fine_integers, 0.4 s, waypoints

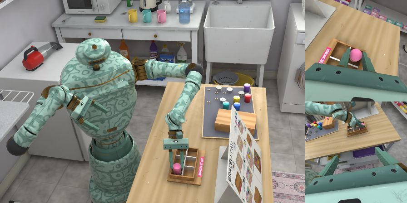R 398 -98 1101, 46 64 -62, 80 -60 -3, 110. L 658 142 922, 63 -32 -71, -47 -88 -2, 34. Base. Camera 1510 -267 2013, -74 28 -61, 42 91 -8
39782,-9761,110097,-22490,-10985,-10711,11000,65835,14203,92224,26788,-6762,11074,3439,0,0,0

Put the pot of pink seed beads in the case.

39787,-9753,110099,-22484,-10989,-10733,11000,65774,14216,91222,26785,-6753,11084,1,1,0,2
